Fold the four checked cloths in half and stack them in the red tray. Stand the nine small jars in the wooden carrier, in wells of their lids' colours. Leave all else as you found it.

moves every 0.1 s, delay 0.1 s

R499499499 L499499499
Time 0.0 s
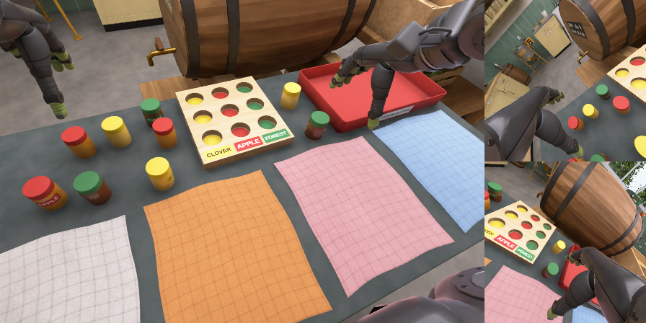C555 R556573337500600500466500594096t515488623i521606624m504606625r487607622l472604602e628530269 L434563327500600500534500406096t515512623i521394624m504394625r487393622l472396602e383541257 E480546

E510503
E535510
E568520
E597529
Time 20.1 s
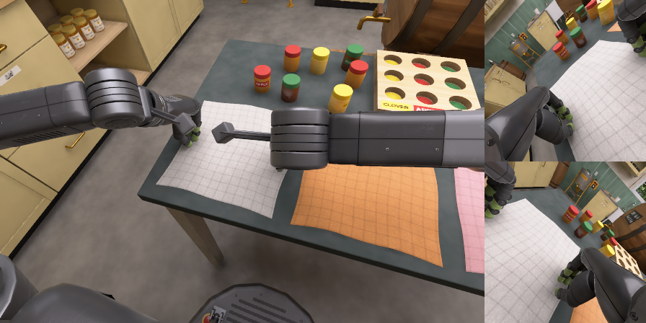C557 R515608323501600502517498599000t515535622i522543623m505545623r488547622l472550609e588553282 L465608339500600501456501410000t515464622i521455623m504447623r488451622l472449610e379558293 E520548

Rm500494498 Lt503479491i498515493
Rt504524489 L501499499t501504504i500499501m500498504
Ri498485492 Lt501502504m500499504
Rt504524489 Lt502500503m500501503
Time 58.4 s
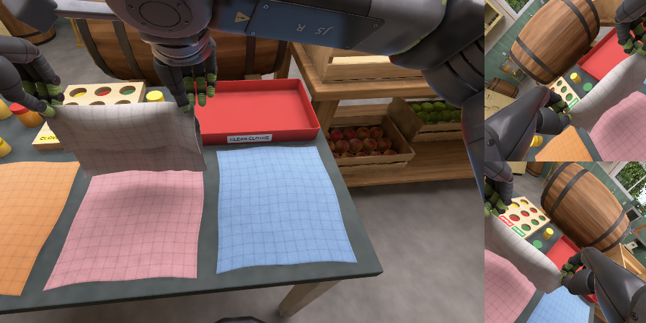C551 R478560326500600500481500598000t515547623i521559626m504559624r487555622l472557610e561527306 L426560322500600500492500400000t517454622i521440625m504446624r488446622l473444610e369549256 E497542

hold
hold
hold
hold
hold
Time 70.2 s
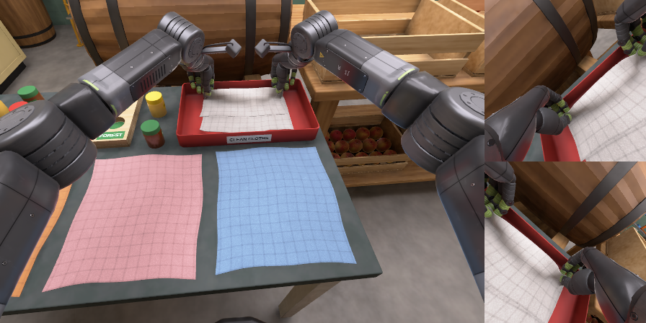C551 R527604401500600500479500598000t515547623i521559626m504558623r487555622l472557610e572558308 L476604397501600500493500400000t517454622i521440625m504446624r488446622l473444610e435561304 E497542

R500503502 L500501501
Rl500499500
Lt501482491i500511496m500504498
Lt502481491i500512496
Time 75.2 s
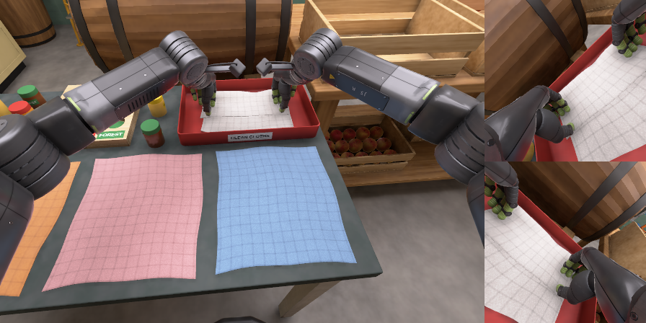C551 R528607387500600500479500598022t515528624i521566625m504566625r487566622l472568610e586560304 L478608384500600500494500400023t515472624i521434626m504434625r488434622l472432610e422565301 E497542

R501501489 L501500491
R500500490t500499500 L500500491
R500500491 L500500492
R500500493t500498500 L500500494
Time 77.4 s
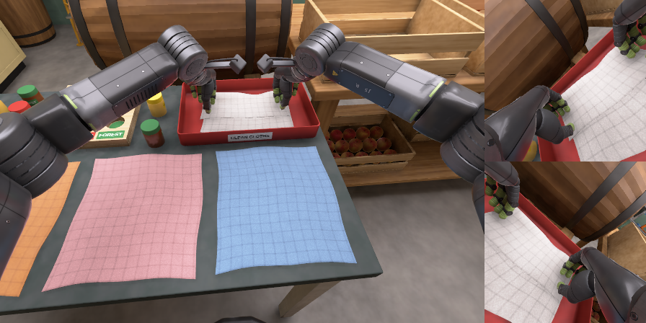C551 R528604387500600500479500598019t515530624i521564625m505565625r487565621l472567610e586559304 L478604384500600500493500400024t515473624i521434626m504434625r488434622l472432610e422563301 E497542

Ri500501500 L499498499
Rm499500500
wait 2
R500498496t500494500i500506500m500506500r500505500l500505500 L500498497t500506501i500494500m500493500r500493500l500494500
R500499493t500489500i500511500m500511500r500510500l500511500 L500499494t500512501i500488500m500488500r500489500l500488500
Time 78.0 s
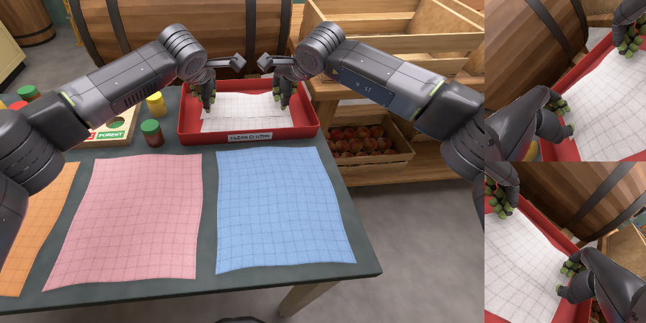C551 R528604387500600500479500598022t515528624i521565625m504565625r487566622l472568610e586559304 L478604384500600500494500400023t515473624i521434626m504435625r488434622l472432610e422562301 E497542

R501499489t500487500i500513500m500513500r500511500l500512500 L500499490t500512500i500488500m500488500r500489500l500488500
R501500486r500509500 L501500486r500492500
R501499485 L501500485m500497500
R501499485 L501500485
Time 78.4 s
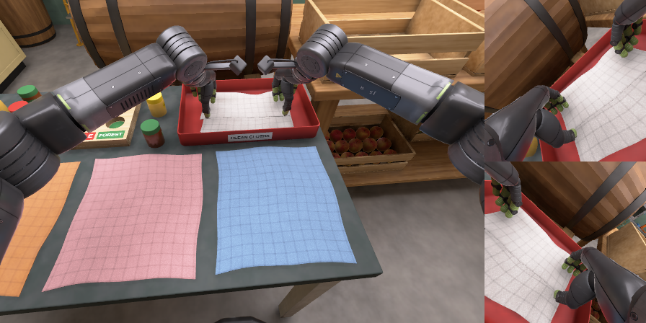C551 R528604384500600500479500598047t515516625i521578625m504578625r487578622l472580610e589559302 L478604380500600500494500400048t515484624i521422626m504422625r488422622l472419610e420563300 E497542

R500499485 L500500486
R501500485 L500499487
R500500487 L500499488
R501499489 L501499489
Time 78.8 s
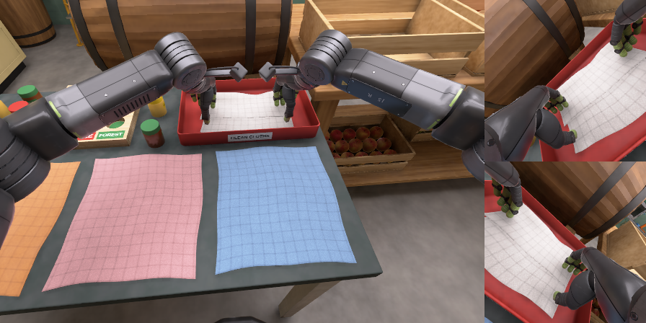C551 R528604378500600500479500598050t515514625i521579625m504580625r487580622l472581610e593559301 L478604375500600500494500400049t515485624i521421626m504421625r488420622l472419610e416564299 E497542

R500499491 L501500492
R500499494 L500499494
hold
R500499498
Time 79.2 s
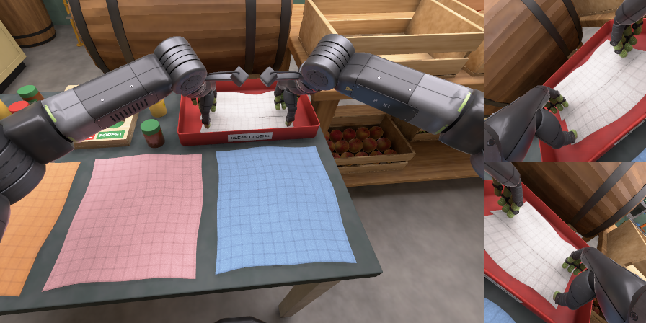C551 R528605375500600500479500598050t515514625i521579625m504580625r487580622l472581610e595559300 L479605372500600500494500400049t515485624i521421626m504421625r488420622l472419610e414565298 E497542

hold
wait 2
R499501499 L500501498
R499504498501500500500 L500504498
R500506497 L500506498501500500500
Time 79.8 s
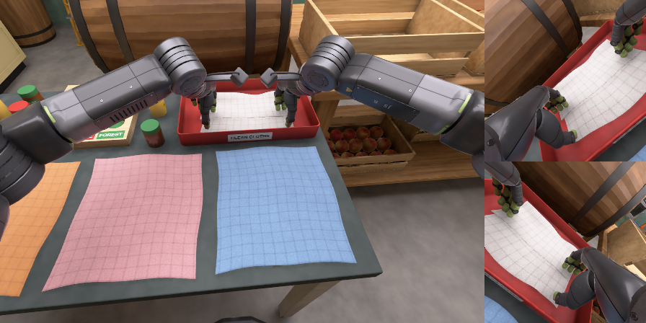C551 R528606374500600500479500598050t515514625i521579625m504580625r487580622l472581610e595560299 L479605372500600500494500400049t515485624i521421626m504421625r488420622l472419610e414565298 E497542

R500505497 L499506499
R500503498 L499505499
R499503498 L500503499
L500501499
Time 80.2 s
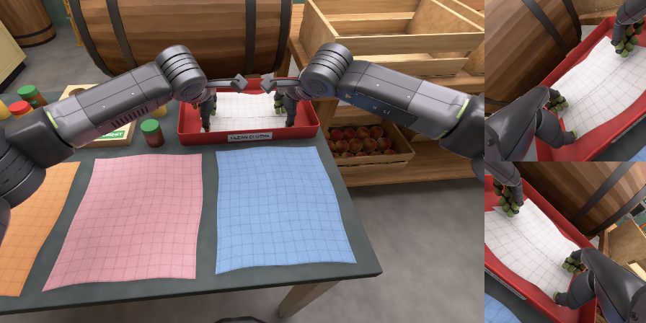C551 R529608374500600501479499598050t515514625i521579625m504580625r487580622l472581610e596561299 L479608372500600501494501400049t515485624i521421626m504421625r488420622l472419610e414566298 E497542

hold
hold
R500500498t500504500i500498501m501498501r500497500l500499500 L500500497t500497500i500503500m500503500r500503500l500501499
R500500496t500506500i500492500m500492500r500491500l500494500 L500500496t500491500i500509500m500508500r500508500l500506499
R500500495t500506500i500488500m500488500r500489500l500490500 L500500495t500494500i500503500m500501500r500506500
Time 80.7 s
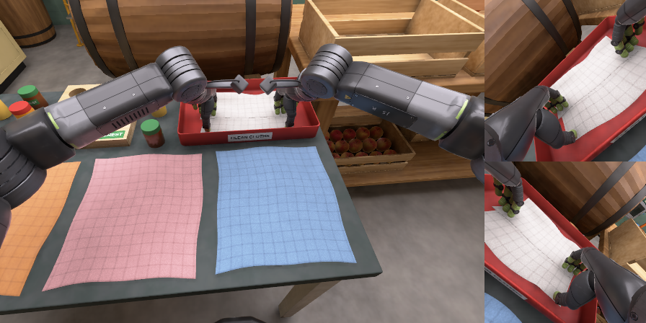C551 R529608374500600501479499598048t515516625i521579626m504579625r487578622l472580610e596561299 L479608371500600501494501400047t515484624i521422626m504422625r488422622l473420609e414567298 E497542

R500501495t500505500i500494500m500495500r500494500 L499500495t501482497i500509498m500504499r500506500l500506500
R500500495t500504500i500495500m500495500r500496500l501497499 L499500495t502472492i500515496m500507498r500505500l500506500
R500500495t500504500l501498499 L500500495t503471490i499517496m500510498
R501500495t500504500l500499500 L500499496t502480492i499513497m500509498r500505500l500505500
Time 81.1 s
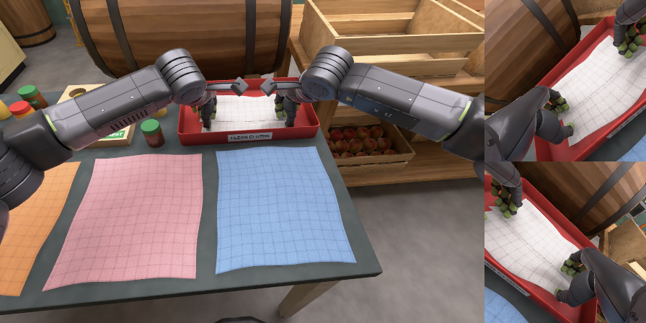C551 R529608372500600501479499598032t515522625i521569626m504570625r487569622l473571609e597561298 L479608370500600501493501400012t516460620i521436623m504430624r488430622l472428609e413567297 E497542

R501500495t501511498i499493499m500498500r500495500l500494500 L500498496t498519507i500493503m500498502r500501500l500501500
Rt502522494i499487497m500494499r500494500l500494500 Lm500497502
Rt502520494i499488497r500494500l500494500 Lm500497502
Rt501508497i500494498r500495500l500495500 L499499499i501496501
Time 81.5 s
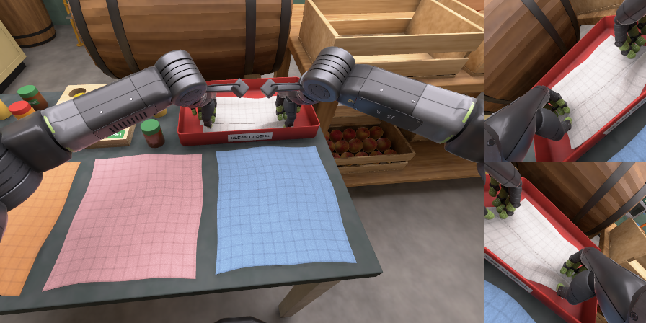C551 R529608371500600501479499598015t516534623i521562624m504566625r487565622l473566609e597561298 L479608369500600501494501400017t515466623i520436624m504432624r488432622l472430609e413567297 E497542

Rt500497502i500500501r500496500l500496500 Li501497501m500500501
Rt499494502i500501501l500497500 L500499499
Rt499493503i500502501m500500501r500498500l500498500 Li500497501
Rm500499501r500498500l500498500 Li500498500
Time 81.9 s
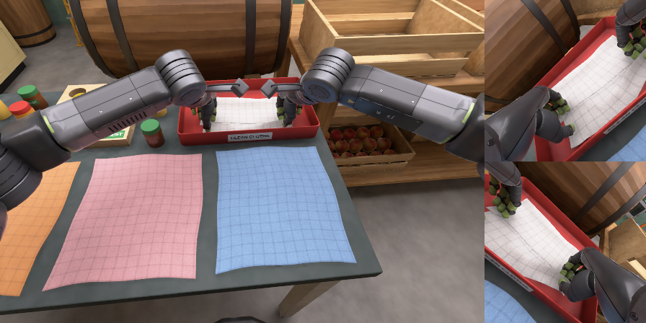C551 R529608371500600501479499598007t516538622i521558624m504563624r487559622l472561609e597561298 L479608369500600501494501400027t515474625i521432626m504432625r488432622l472430609e413567297 E497542

Rt499496502i500502501 Li500498500
Rr500498500l500498500
hold
Ri500499500m500499500r500498500l500498500
Rt501508497i500495499m500497499 L500500500i499500500
R500500500t502519493i500490497m500494498 L499500501
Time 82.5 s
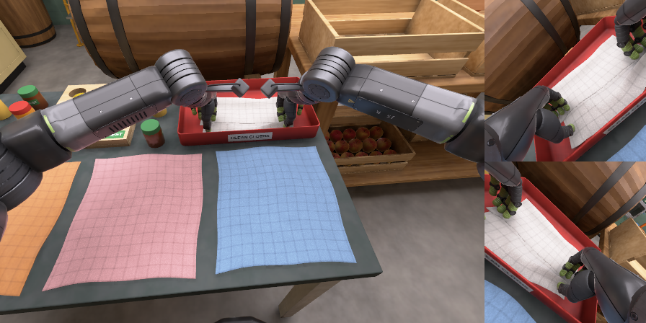C551 R529608371500600501479499598012t515533624i521559625m504561625r487556622l472558609e597561298 L479608369500600501494501400027t515474625i521431626m504432626r488432622l472430609e413567297 E497542

R499500501t503528487i499485494m501491497 L499500503
R499499502 L499500505
R499499502t503521490r500499500l500499500 L499500507i501500500
R500499502i500486495m500495498r500498500l500498500 L499500508m500499500
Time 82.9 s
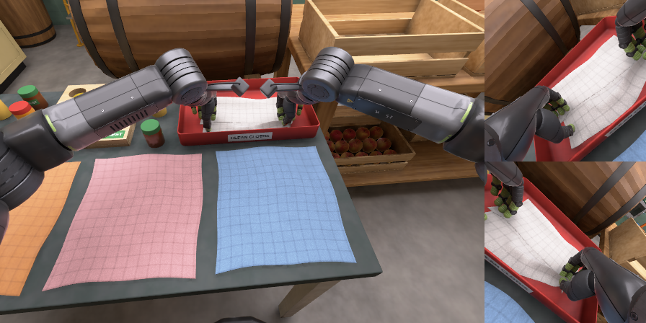C551 R529608372500600501479499598000t515542621i520555624m505556623r487555622l472557609e597561299 L479608370500600501493501400027t515474625i520432625m504433625r488432622l472430609e414567298 E497542

R500499502t503521490m500494498 L499500507
R500499502t503522490i500485494r500498500l500498500 L499500507
R500500502i500485494m500493498r500498500 L499500506
Rt503523489i500484494l500498500 L499500504t500500499
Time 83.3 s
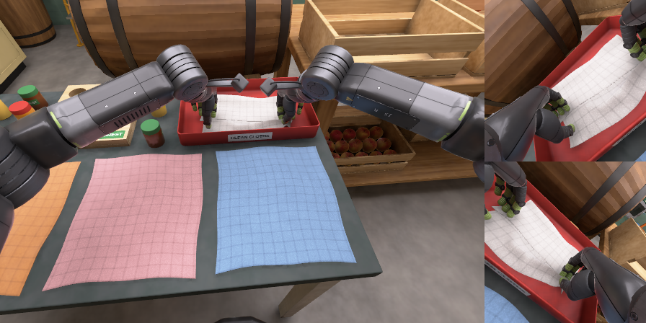C551 R529608373500600501479499598000t516542621i520555624m504556624r487553622l472555609e596561299 L479608373500600501493501400027t515474625i521432625m504433625r488432622l472430609e415567298 E497542

R499500501m500492497r500498500 L499500502
R499500500t503524488i500483493m501492497l501498500
Ri500483493r500498500 Li499499500m500498500
Rt503525488
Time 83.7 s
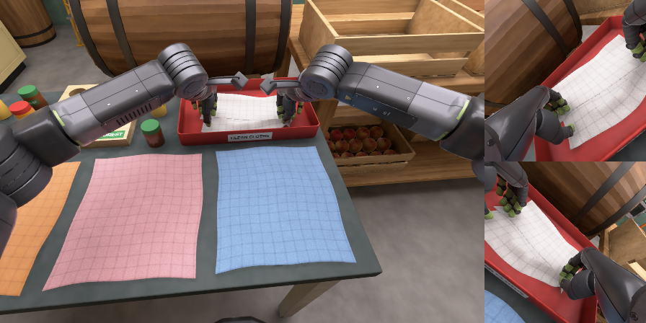C551 R528608373500600501479499598000t516542622i520555625m504555625r487551622l472553609e596561299 L479608375500600501493501400027t515474624i521433625m504433625r488432622l472430609e416567299 E497542

Lt500500501
Ri500482493m500492497l500499500 Lm500499501
Rm500492496
Rt504526487i501482492m500491496 L499499499
Ri503481492m501492496r500499500l500499500 L499497499501500500500
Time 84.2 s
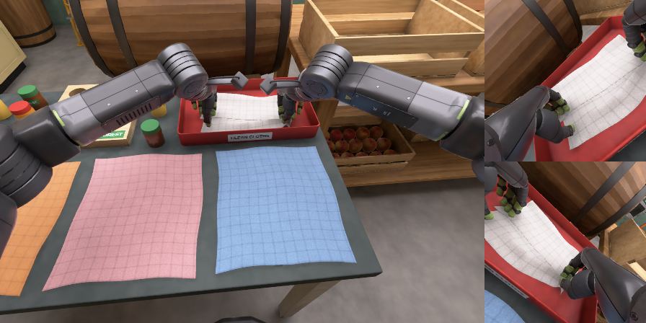C551 R528608373500600501479499598000t515542622i517555625m504554625r487550622l473551609e596561299 L479608375500600501493501400027t515474625i521432625m504432625r488432622l472430609e416567299 E497542

L499494499m500500501
L500492499
L500492499501500500500m500501500
L500495499i501500500m500501499
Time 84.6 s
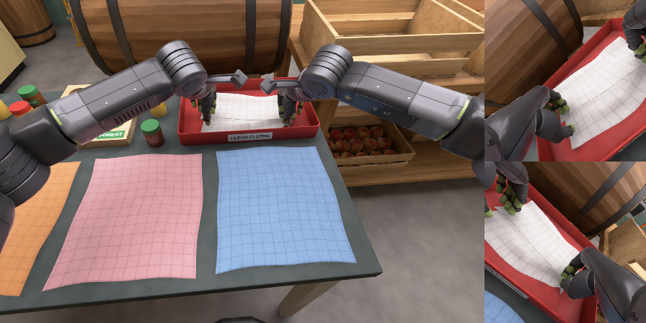C551 R528608373500600501479499598000t515542622i516555625m504554625r487549622l473550609e596561299 L479606374500600502493502400028t515474625i520432625m504431626r488432622l472430609e416566299 E497542

hold
hold
L500498498t500501500m500499500l500499500
L500498497t500506500i500494500m500494500r500494500l500494500
L500498496t500512500i500489500m500488500r500489500l501491500
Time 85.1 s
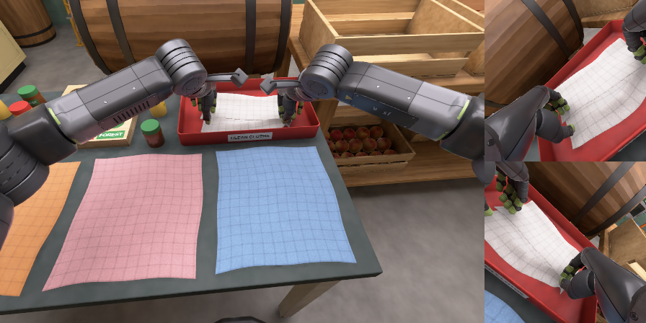C551 R528608373500600501479499598000t515542622i517555625m504554625r487549622l473550609e596561299 L479605374499600503493503400028t515475625i521432625m504432625r488431622l472429609e415566299 E497542

L500498496t500514500i500486500m500486500r500486500l500486500
L500498496r500490500
L500498497
hold
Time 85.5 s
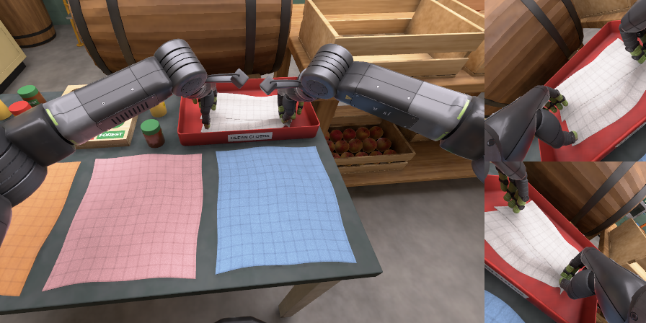C551 R528608373500600501479499598000t515542622i517555625m504554625r487549622l473550609e596561299 L479605373499600503493503400056t515489625i521417625m504417625r488417622l472415609e415566298 E497542

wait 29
L500500498t500497499i500503500m500503500r500503500l500504500
L500500497t500495499i500505500m500505500r500505500l500506500
L500501496t500495500i500505500m500505500r500505500
L499502496t501495500i499502500m500501500
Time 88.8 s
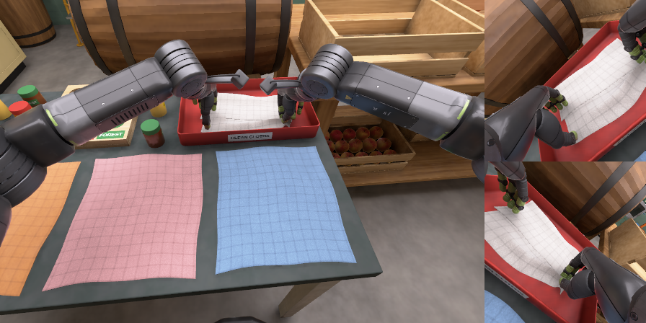C551 R528608373500600501479499598000t515542622i517555625m504554625r487549622l473550609e596561299 L479605372500600503493503400051t515486624i521420625m504420625r488420622l472419609e414566298 E497542

L499504496t501486498i499506499m500503499
L500505498t500498500i500502500m500501500
L500504499t500503500i500500501
L500503499i500498501
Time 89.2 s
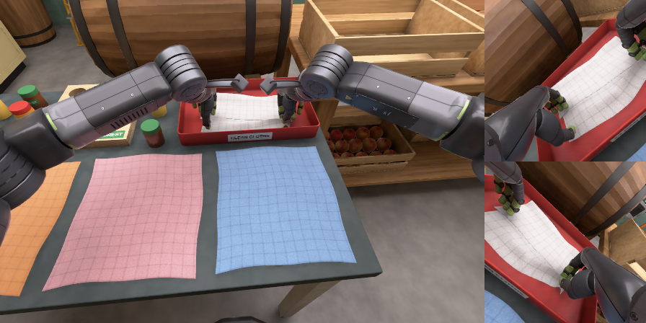C551 R528608373500600501479499598000t515542622i517555625m504554625r487549622l473550609e596561299 L479607371499600503494503400040t515478624i521424625m504423625r488422622l472420609e414567298 E497542

L500502499i500499500
L500502499
hold
hold
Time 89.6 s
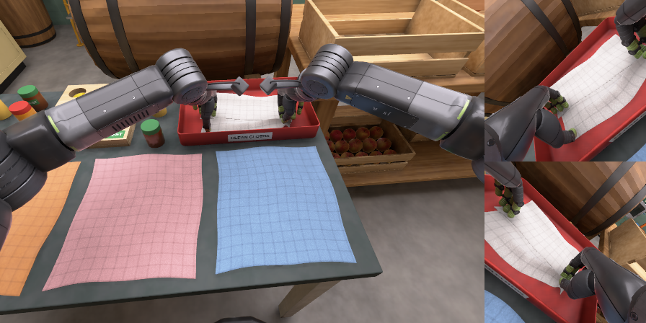C551 R528608373500600501479499598000t515542622i517555625m504554625r487549622l473550609e596561299 L479608372499600503493503400045t515483624i521423625m504423625r488422622l472420609e414568298 E497542

Lt500498500i500503500m500503500r500503500l500504500
Lt500496500i500505500m500505500r500505500l500506500
Lr500505500l500506500
Lt500496500i500505500m500505500r500505500l500506500
Lt500497500i500505500m500505500r500506500l500506500
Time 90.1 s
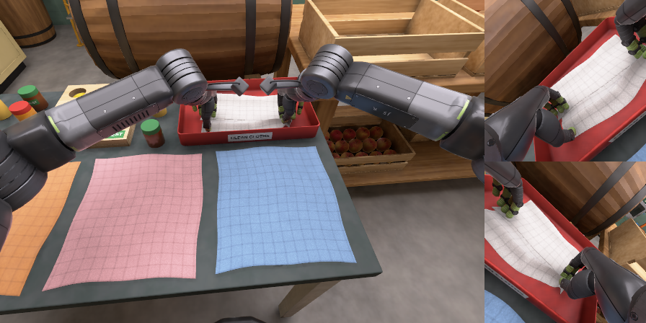C551 R528608373500600501479499598000t515542622i517555625m504554625r487549622l473550609e596561299 L479608372500600503493503400038t515480624i521427625m504427625r488426622l472426609e414568298 E497542

Lt500497500i500505500m500505500r500506500l500505500
Lt500497500i500505500m500505500r500506500l501505500
Lt500497500i500505500m500504500r500506500l501505500
Lt500496500i500505500m500504500r500506500l500505500
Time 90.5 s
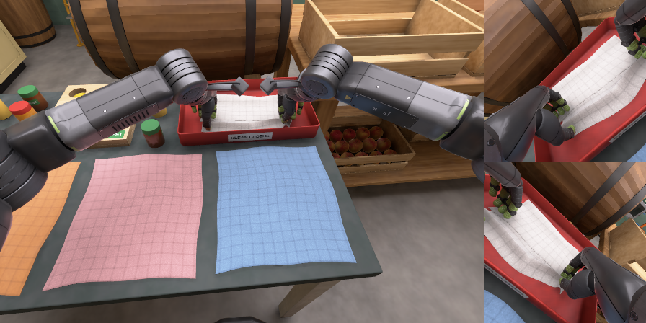C551 R528608373500600501479499598000t515542622i517555625m504554625r487549622l473550609e596561299 L479608372500600503493503400029t515477624i521433625m504433625r488434622l472433609e414568298 E497542

Lt500496500i500505500m500504500r500506500l500504500
Lt500496500i500506500m500504500r500506500l500504500
Lt500496500i500506500m500504500r500506500l500504500
Lt500496500i500506499m500504500r500506500l500504500
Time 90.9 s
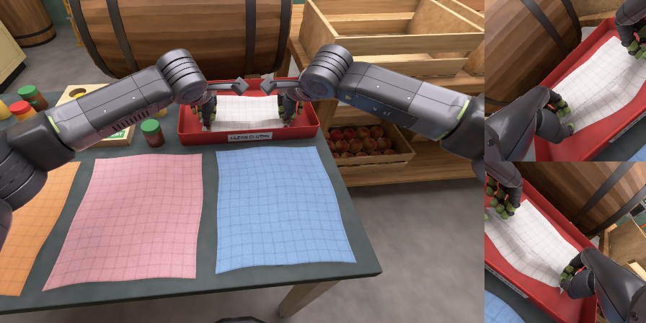C551 R528608373500600501479499598000t515542622i517555625m504554625r487549622l473550609e596561299 L479608372500600503493503400020t515473624i521438626m504438625r488441622l472439609e414568298 E497542

Lt500496500i500507499m500504500r500506500l500504500
Lt500496500m500504500r500506500l500505500
Lt500496500i500505500m500504500r500506499l500505500
Lt500495500i500504500m500504500r500505499l500505500
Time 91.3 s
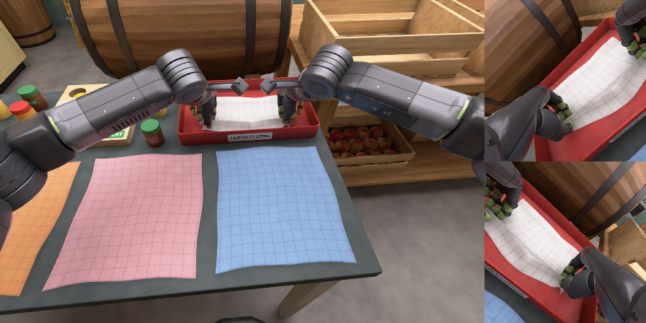C551 R528608373500600501479499598000t515542622i517555625m504554625r487549622l473550609e596561299 L479608372500600503493503400008t515468624i521445625m504444625r488450622l472445609e414568298 E497542

Lt500495500i500505500m500504500l500505500
Lt500495500i500505499m500504500l500505500
Lt500494500i500506499m500504501
Lt500493499i500506498m500504500
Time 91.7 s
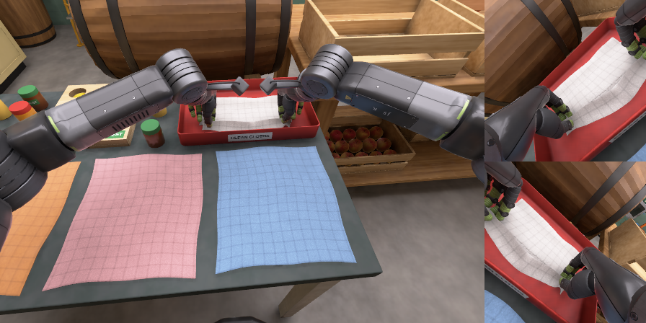C551 R528608373500600501479499598000t515542622i517555625m504554625r487549622l473550609e596561299 L479608372500600503493503400002t515465625i521448626m504448625r488453621l472450609e414568298 E497542

Lt500497499m500505500
Lt501484495i499508497m500503498
Lt502473489i498514494m500505496
Lt504463483i498519491m501507495
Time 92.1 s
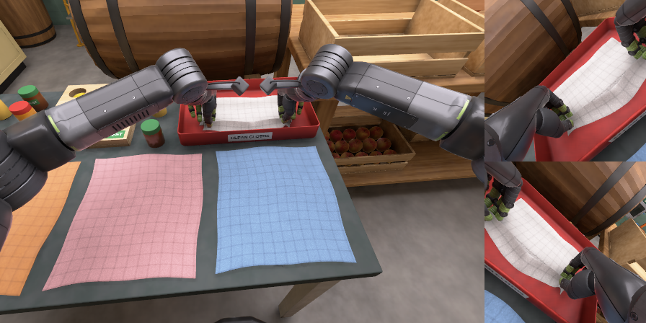C551 R528608373500600501479499598000t515542622i517555625m504554625r487549622l473550609e596561299 L479608372500600503493503400000t515464625i521449626m504451625r488453621l472452609e414568298 E497542

hold
hold
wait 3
R500498500 L499499499
R500495501 L499496500499500500500
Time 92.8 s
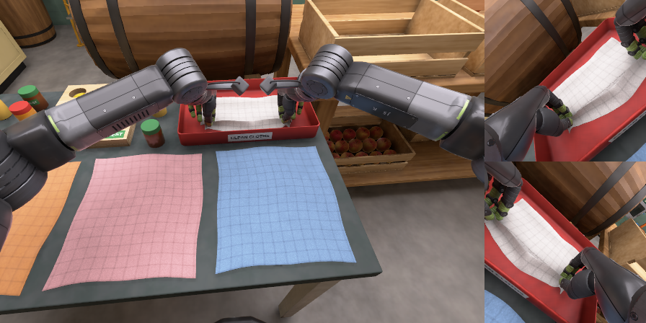C551 R528608373500600501479499598000t515542622i517555625m504554625r487549622l473550609e596561299 L479608372500600503493503400000t515462625i520449626m505451625r488453621l472452609e414568298 E497542

R500491502 L499492500
R499487502 L499487500
R499483502 L499483500499500500500i499520491
R499481502 L498480500e502487503
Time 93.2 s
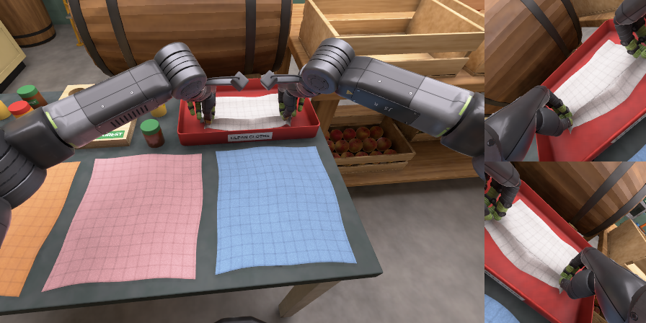C551 R529604374500600501479499598000t515543622i516555626m504554624r487549622l473550609e595559299 L479604371500600502493502400000t515462625i520448626m505451625r488453621l472452609e414565298 E497542

R500478502 L499478500
R500475503 L499475501
R499473503499500500500 L499474501499500500500
R499474502 L499473501
